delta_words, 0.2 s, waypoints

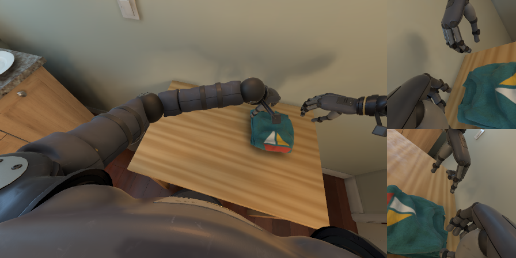R 468 484 331, -9 98 17, -81 -18 56, 31, tips 15 24 124, 21 70 125, 4 70 125, -12 70 121, -28 72 109. L 287 484 365, 11 98 16, -88 17 -45, 58, tips 15 1 126, 17 -97 126, 6 -46 93, -11 -43 95, -23 -46 95. Camera 1432, 0 87 49, 100 0 0

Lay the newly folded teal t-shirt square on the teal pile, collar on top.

R right 0 open 1t500499500i500500500m500500500r500500500l500500500 L right 0 open 14t501511498i499492498m500502484r501504472l502507469
